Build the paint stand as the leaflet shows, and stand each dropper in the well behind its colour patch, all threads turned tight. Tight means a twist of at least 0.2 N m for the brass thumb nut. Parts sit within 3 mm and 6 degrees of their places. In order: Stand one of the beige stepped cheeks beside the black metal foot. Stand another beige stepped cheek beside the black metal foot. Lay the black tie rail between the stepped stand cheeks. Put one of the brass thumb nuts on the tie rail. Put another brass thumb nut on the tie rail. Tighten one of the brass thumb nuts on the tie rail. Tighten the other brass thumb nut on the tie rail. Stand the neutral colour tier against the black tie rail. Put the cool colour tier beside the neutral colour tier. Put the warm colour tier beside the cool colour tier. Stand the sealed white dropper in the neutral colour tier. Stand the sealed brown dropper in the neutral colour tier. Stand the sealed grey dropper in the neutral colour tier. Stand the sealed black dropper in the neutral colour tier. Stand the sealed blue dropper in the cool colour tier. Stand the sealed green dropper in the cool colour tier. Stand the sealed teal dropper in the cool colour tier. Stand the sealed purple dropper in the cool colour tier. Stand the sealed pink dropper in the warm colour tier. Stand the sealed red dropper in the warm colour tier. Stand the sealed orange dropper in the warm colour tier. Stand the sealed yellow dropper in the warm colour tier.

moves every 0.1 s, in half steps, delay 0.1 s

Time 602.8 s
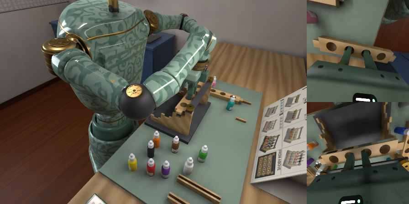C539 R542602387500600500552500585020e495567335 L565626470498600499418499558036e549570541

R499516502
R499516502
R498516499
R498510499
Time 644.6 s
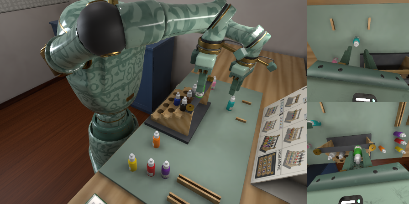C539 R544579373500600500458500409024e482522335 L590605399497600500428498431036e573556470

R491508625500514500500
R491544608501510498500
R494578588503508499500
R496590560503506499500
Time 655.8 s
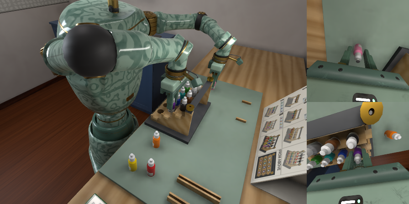C539 R523604377500600500447500415024e477530325 L582622440499600500448499414036e569562512

R500506500
R500514500
R498516499
R498512499500500500512 L498498499500500500485
hold
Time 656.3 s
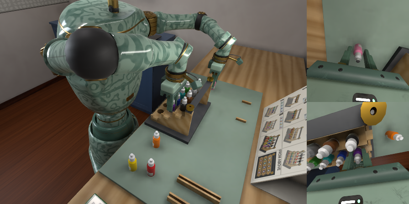C539 R524607377500600500447500415024e477531325 L582622440499600500448499415036e569562512

R499502502
R499500502 L500500500500500500494
R497496501 L498496499
R499474497 L490484493
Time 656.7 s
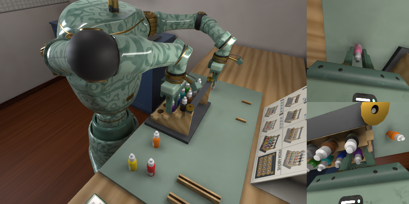C539 R524608377500600500447500415036e478532325 L582622440498600500448499415024e569562512

R497448495 L478468483
R495422484 L460454469
R489412469 L445446456
R479440439 L433440446
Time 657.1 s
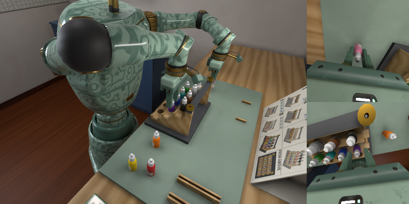C539 R523598376500600500447500415036e474526324 L578616437499600500448499414024e570558509

R468478413 L427434440
R462510398 L423432436
R463524396 L423432436
R464528399 L425434439
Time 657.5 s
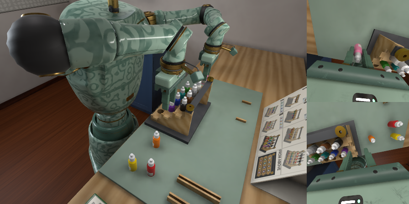C539 R518591359501600501447501416036e459526316 L563603425499600501448500414024e573549497

R464528399 L425436439497502501500
R463528396 L420446435
R464530399 L415460430e482460411
R468534413498498499500 L412478427500500500500e478470401
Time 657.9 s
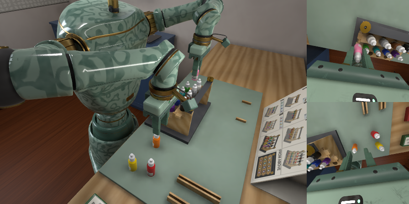C539 R510597338500600501447501415036e444535308 L547590412499600500448499415024e571536481

R474536429 L412494427e473480399
R485532455 L414508427e470490401
R492526479 L414520427
R497514495 L423546436
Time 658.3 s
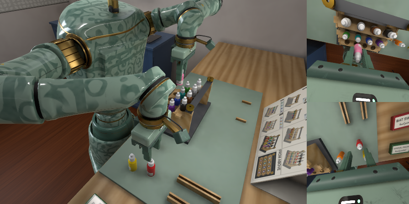C539 R505604323500600501447501415036e434543306 L529588396499600501448500415024e565531460

R498506499 L435570446
L454576460
L467568473
L481548486
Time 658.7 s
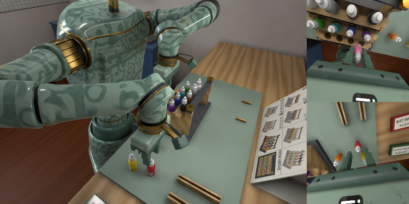C539 R504606322500600500447500415036e434544305 L514600385499600501448500415024e558537443

L492530493e500530487
R499498502 L499514497
hold
hold
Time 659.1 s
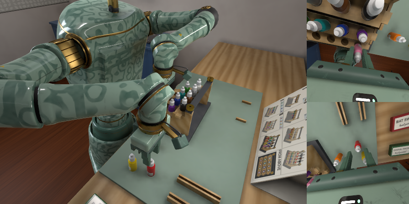C539 R505606322500600500447500415036e434543305 L512607383499600500448499415024e557542439

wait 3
L499500502
hold
hold
L499498502
hold
R500502500 L499500502
R500520500 L500506500
R500542500 L500514500
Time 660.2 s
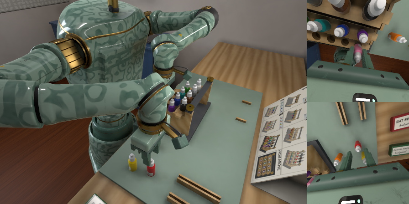C539 R505607322500600500447500415036e434544305 L512608383499600500448499415024e558543440

R498554499 L500520500
R499554502500502500500 L500522500
R499542502 L499514502
R499526502
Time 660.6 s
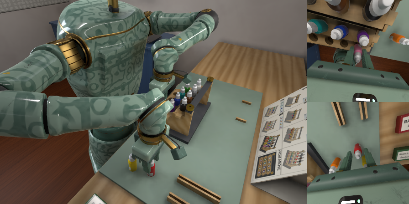C539 R505617322500600500447500415036e435548305 L512611383499600500448499415024e558545439

hold
R499502502
hold
hold
L500508500
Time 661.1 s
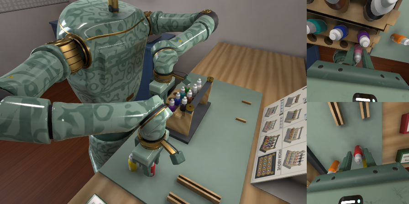C539 R505620322500600500447500415036e436550304 L512612383499600500448499415024e558546439

L500514500
L500516500
R498498499500500500485 L500512500500500500512
hold
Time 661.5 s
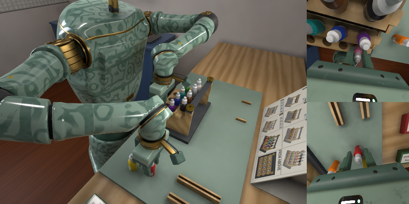C539 R505620322500600500447500415036e436550304 L512615383499600500448499415024e558547439

hold
R499500502500500500494
R501496503 L497494501
R503482511 L499470502
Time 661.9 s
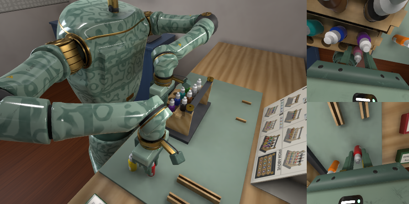C539 R505620322500600500447500415024e436550304 L512615383499600500448500415036e558548439

R504462520 L505442506
R509440538 L517414520
R516426557 L530404537e516442551
R520418569 L552420562
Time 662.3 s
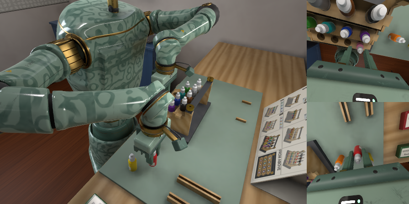C539 R506611328501600500447500415024e437546305 L515602385499600500448499415036e559540442

R524418579 L573450583
R528430592 L584466595
R530446606 L585474598e536500620
R531456610 L583482597e530512625
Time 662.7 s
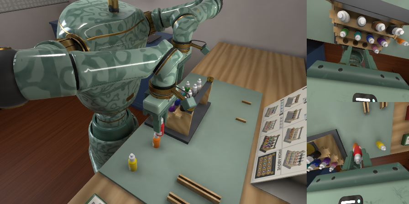C539 R512596345500600500447500415024e447534309 L530591402498600499448499415036e566533462

R533460611500500500500 L585490598
R534464613 L585494598
R533468615 L586494600
R533478615 L586492600
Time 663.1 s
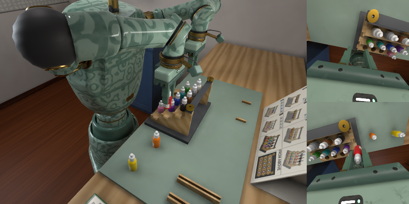C539 R519588369500600499447499415024e463523320 L548589422498600499448498415036e571536488

R535494618 L584496595
R535514616 L567512580
R535532611 L549528559
R531550602 L526524531
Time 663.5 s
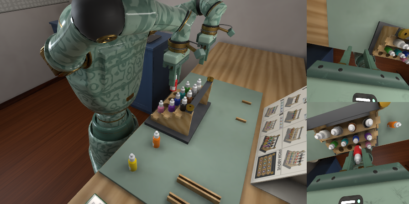C539 R526588393499600499447499415024e480517336 L563590439498600499448498415036e568542511

R528564592
R523568574
R517560553
R510544535 L500500500
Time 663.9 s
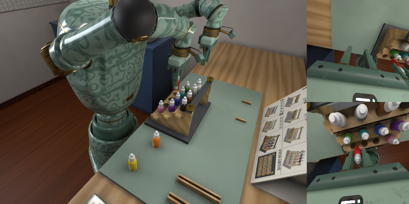C539 R531601411499600499447499415024e494522351 L566592442499600500448499415036e567545514

R505528516
R503512505
hold
hold
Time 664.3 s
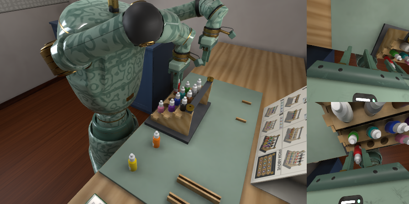C539 R533606414500600500447500415024e498526355 L566592442499600500448499415036e567545514

R500510500
R500522500
R499526502
R499524502
R498514499
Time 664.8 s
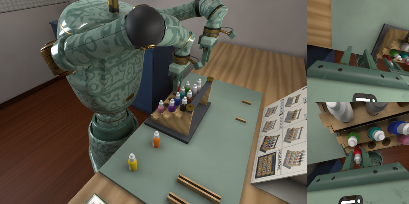C539 R533610414500600500447500415024e499528356 L566592442499600500448499415036e567545514

hold
hold
hold
R500506500
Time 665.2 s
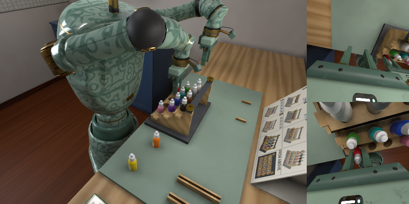C539 R533612414500600500447500415024e500530355 L566592442499600500448499415036e567545514

R500514500
R500516500
R500512500500498500512
hold
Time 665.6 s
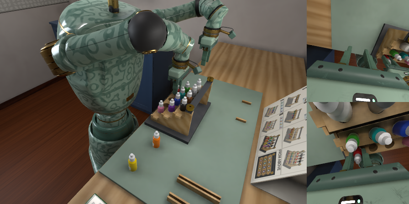C539 R533614414500600500447500415025e500531356 L566592442499600500448499415036e567545514

R497502501500500500500
hold
R498496499
R499472497
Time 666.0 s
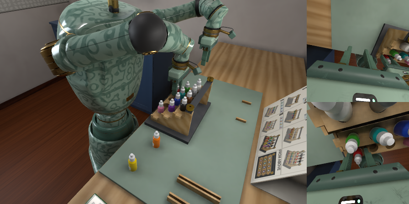C539 R533615414500600500447500415036e501532356 L566592442499600500448499415036e567545514

R497446495
R495418484
R487406467
R477420438
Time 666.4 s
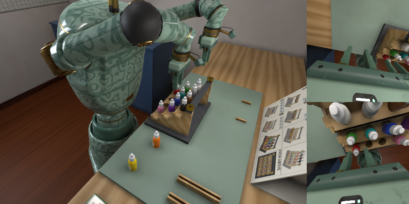C539 R532605413500600500447500415036e497526354 L566592442499600500448499415036e567545514

R467448412
R463464396
R460472393
R460480393
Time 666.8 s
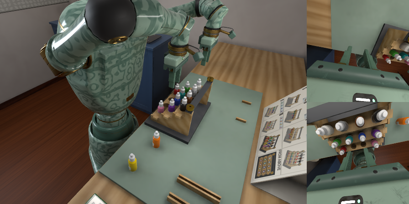C539 R526591394501600501447501415036e484519340 L566592442499600500448499415036e567545514

R460490391
R460506391
R460520393
R461538398
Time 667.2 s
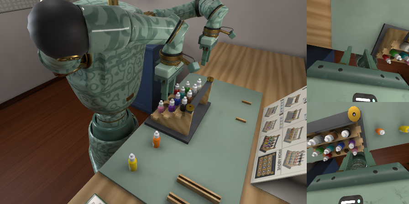C539 R517591371501600501447501415036e467521324 L566592442499600500448499415036e567545514

R463550403
R469554419
R474554435
R485544460
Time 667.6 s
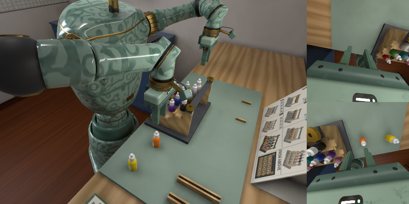C539 R510601352500600500447500415036e453531312 L566592442499600500448499415036e567545514

R493530481
R497514495
R498504499
hold
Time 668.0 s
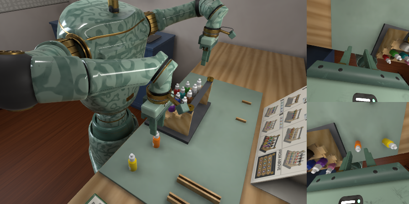C539 R509606348500600500447500415036e450536309 L566592442499600500448499415036e567545514

hold
R500522500501500498500
R500544500
R498558499
R497556501
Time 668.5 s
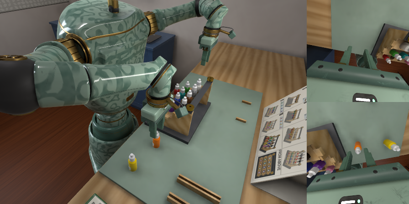C539 R509609348500600500447500415036e450539309 L566592442499600500448499415036e567545514

R497542501
R499524502
R500512500
hold
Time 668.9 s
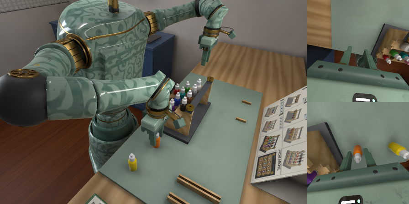C539 R509620348500600500447500415036e452544308 L566592442499600500448499415036e567545514

hold
hold
R499498502500500500485
hold
hold
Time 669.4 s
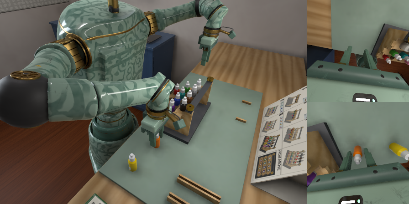C539 R509621348501600500447500415034e452544308 L566592442499600500448499415036e567545514

R498498499500500500494
R499490502
R501472509
R507452523
